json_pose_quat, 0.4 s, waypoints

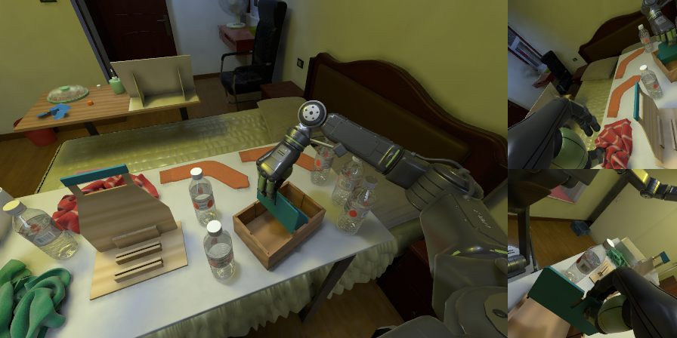R 447 -204 989, 1 14 -99, -35 93 13, 0, tips 15 41 124, 23 54 125, 6 53 126, -10 43 56, -22 42 51. L 563 342 1219, 9 -9 -99, -62 78 -13, 23, tips 15 -28 124, 24 -65 126, 6 -66 126, -10 -41 66, -22 -39 59. Base. Camera 102 -28 1434, 69 -25 -68, -34 -94 0
{"right": {"position": [0.447, -0.204, 0.989], "rotation": [0.018, -0.175, 0.982, 0.068], "gripper": 0.000, "thumb": [0.015, 0.041, 0.124], "index": [0.023, 0.054, 0.125], "middle": [0.006, 0.053, 0.126], "ring": [-0.010, 0.043, 0.056], "little": [-0.022, 0.042, 0.051]}, "left": {"position": [0.563, 0.342, 1.219], "rotation": [0.025, -0.329, 0.942, -0.058], "gripper": 0.023, "thumb": [0.015, -0.028, 0.124], "index": [0.024, -0.065, 0.126], "middle": [0.006, -0.066, 0.126], "ring": [-0.010, -0.041, 0.066], "little": [-0.022, -0.039, 0.059]}, "base": [0.000, 0.000, 0.000]}

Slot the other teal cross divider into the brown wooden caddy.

{"right": {"position": [0.449, -0.198, 0.981], "rotation": [0.017, -0.175, 0.982, 0.066], "thumb": [0.020, 0.079, 0.101], "index": [0.019, 0.034, 0.115], "middle": [0.004, 0.030, 0.111], "ring": [-0.010, 0.041, 0.057], "little": [-0.021, 0.041, 0.051]}, "left": {"position": [0.563, 0.342, 1.218], "middle": [0.006, -0.066, 0.125], "ring": [-0.010, -0.041, 0.065], "little": [-0.021, -0.039, 0.059]}}
